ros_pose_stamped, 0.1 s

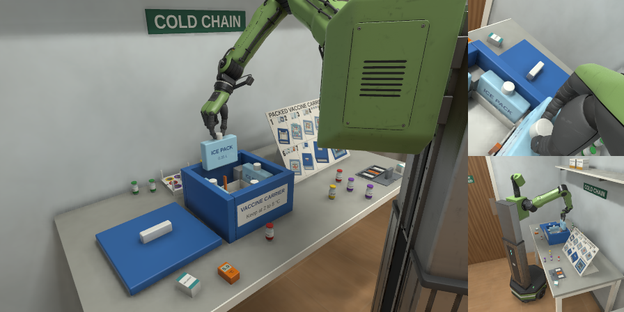R 449 -294 246, -5 -1 -100, 42 91 -3, 10, tips 16 30 124, 16 65 125, 7 45 62, -10 43 56. Base. Camera 126 564 548, 28 -88 -39, -96 -29 -4
pose: {position: {x: 0.4490, y: -0.2942, z: 0.2465}, orientation: {x: -0.216, y: -0.976, z: 0.012, w: 0.023}}
gripper: {position: 0.0097}
thumb: {thumb_x: 0.0161, thumb_y: 0.0301, thumb_z: 0.1245}
index: {index_x: 0.0159, index_y: 0.0645, index_z: 0.1253}
middle: {middle_x: 0.0068, middle_y: 0.0451, middle_z: 0.0622}
ring: {ring_x: -0.0101, ring_y: 0.0434, ring_z: 0.0557}
base: {forward: 0.0000, left: 0.0000, turn_left: 0.000}

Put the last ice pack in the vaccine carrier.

pose: {position: {x: 0.4491, y: -0.2941, z: 0.2476}, orientation: {x: -0.216, y: -0.976, z: 0.012, w: 0.023}}
gripper: {position: 0.0000}
thumb: {thumb_x: 0.0182, thumb_y: 0.0500, thumb_z: 0.1182}
index: {index_x: 0.0182, index_y: 0.0461, index_z: 0.1186}
middle: {middle_x: 0.0069, middle_y: 0.0451, middle_z: 0.0621}
ring: {ring_x: -0.0101, ring_y: 0.0435, ring_z: 0.0557}
